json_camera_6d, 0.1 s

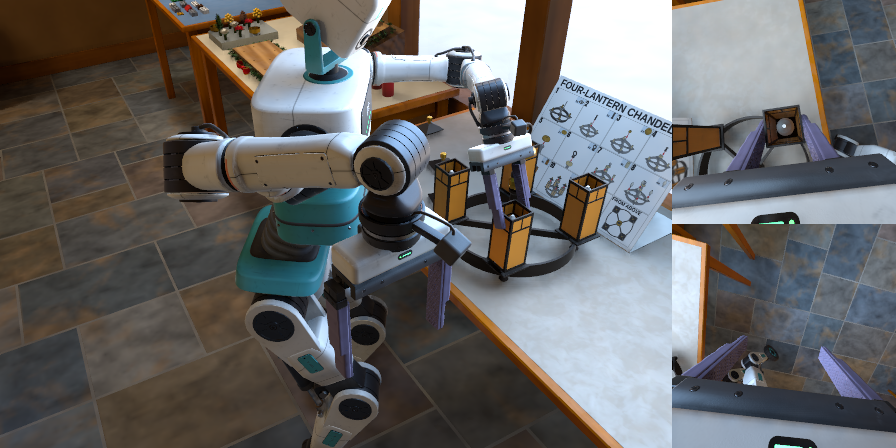R 68 144 745, 5 81 59, -84 35 -41, 128. L 371 -12 1261, 24 95 22, -89 30 -34, 57. Base. Camera 1701, -5 -81 -59
{"right": {"position": [0.068, 0.144, 0.745], "rotation": [0.533, 0.475, -0.700, -0.844, 0.350, -0.406], "gripper": 0.128}, "left": {"position": [0.371, -0.012, 1.261], "rotation": [0.392, 0.115, -0.913, -0.889, 0.305, -0.343], "gripper": 0.057}, "base": [0.000, 0.000, 0.000]}

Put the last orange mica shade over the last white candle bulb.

{"right": {"position": [0.068, 0.144, 0.745], "rotation": [0.533, 0.475, -0.700, -0.844, 0.349, -0.406], "gripper": 0.128}, "left": {"position": [0.371, -0.011, 1.262], "rotation": [0.391, 0.115, -0.913, -0.889, 0.305, -0.342], "gripper": 0.047}, "base": [0.000, 0.000, 0.000]}
